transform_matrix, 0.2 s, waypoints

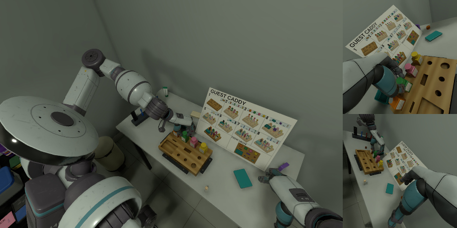R 453 -565 1065, 0 1 -100, 83 56 0, 119, tips 21 -14 152, 30 130 154, 6 130 155. L 589 -121 905, 0 2 -100, -79 61 1, 19, tips 22 -38 153, 34 -76 154, 9 -78 153. Camera 221 -454 1634, 45 50 -74, 63 -76 -13
right matrix: -0.557 0.831 -0.002 0.453 0.831 0.557 0.007 -0.565 0.007 0.002 -1.000 1.065; gripper: 0.119; thumb: 0.021 -0.014 0.152; index: 0.030 0.130 0.154; middle: 0.006 0.130 0.155
left matrix: -0.615 -0.789 -0.003 0.589 -0.789 0.614 0.016 -0.121 -0.011 0.012 -1.000 0.905; gripper: 0.019; thumb: 0.022 -0.038 0.153; index: 0.034 -0.076 0.154; middle: 0.009 -0.078 0.153

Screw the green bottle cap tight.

right matrix: -0.557 0.831 -0.004 0.453 0.831 0.557 0.006 -0.566 0.007 0.000 -1.000 1.064
left matrix: -0.833 -0.553 -0.005 0.590 -0.553 0.833 0.000 -0.120 0.004 0.003 -1.000 0.904; gripper: 0.004; thumb: 0.021 -0.052 0.149; index: 0.033 -0.070 0.153; middle: 0.009 -0.073 0.151
